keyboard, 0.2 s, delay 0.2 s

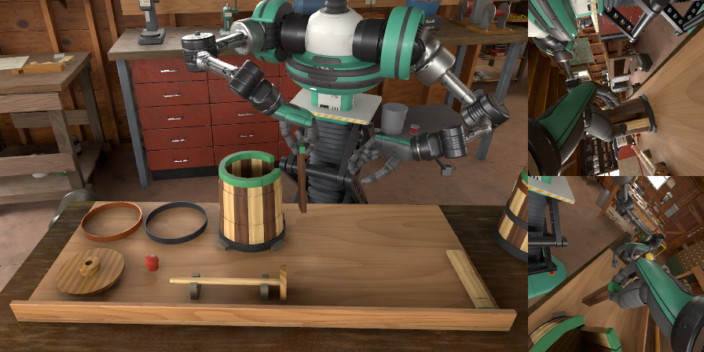R 83 441 857, 12 99 0, 97 -12 19, 9, tips 16 37 125, 22 61 127, 4 61 128, -10 40 66, -21 39 60. L 233 507 845, -79 54 -28, 38 8 -92, 40, tips 15 -20 124, 24 -74 125, 6 -74 126, -10 -39 65, -22 -39 59. Base. Camera 1440, 0 52 86, 100 1 0

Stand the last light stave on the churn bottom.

R> d6 f4 w3 k3 e3 j2 x9 L> d34 f15 s31 i7 q9 l6
